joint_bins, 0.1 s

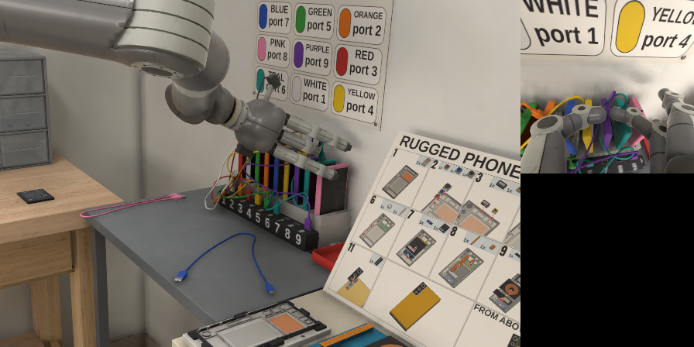R joints 67 94 69 105 31 -76 30, 766 -248 179, 79 -44 -43, -47 -88 3, 4, tips 0 -14 157, 30 95 177, 0 14 162, -30 95 176. Torso joints 911. Base. Camera -263 -810 473, 80 53 -29, 56 -83 4

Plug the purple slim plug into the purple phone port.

127 131 131 127 131 120 129 0 128 128 128 128 128 128 128 128 128 128 128 128 127 128 128 128
